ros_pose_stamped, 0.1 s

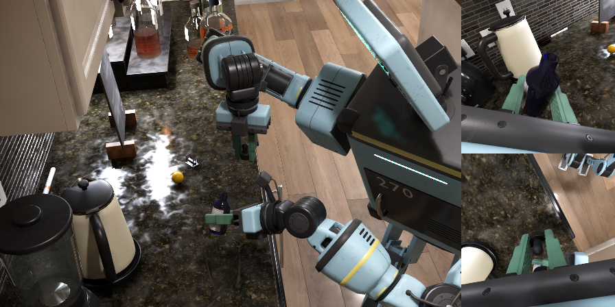R 341 -309 249, 1 -1 -100, -45 89 -1, 22. L 477 -280 169, 33 -91 -27, -86 -17 -48, 35. Camera 1148 447 1039, -58 -57 -58, -67 74 -7
right_pose: {position: {x: 0.3408, y: -0.3089, z: 0.2486}, orientation: {x: -0.231, y: 0.973, z: -0.003, w: 0.002}}
right_gripper: {position: 0.0217}
left_pose: {position: {x: 0.4772, y: -0.2800, z: 0.1689}, orientation: {x: 0.513, y: -0.611, z: 0.566, w: 0.209}}
left_gripper: {position: 0.0347}

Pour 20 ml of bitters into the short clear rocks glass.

right_pose: {position: {x: 0.3410, y: -0.3088, z: 0.2485}, orientation: {x: -0.232, y: 0.973, z: -0.003, w: 0.002}}
right_gripper: {position: 0.0130}
left_pose: {position: {x: 0.5007, y: -0.2715, z: 0.1636}, orientation: {x: 0.468, y: -0.636, z: 0.595, w: 0.149}}
left_gripper: {position: 0.0300}
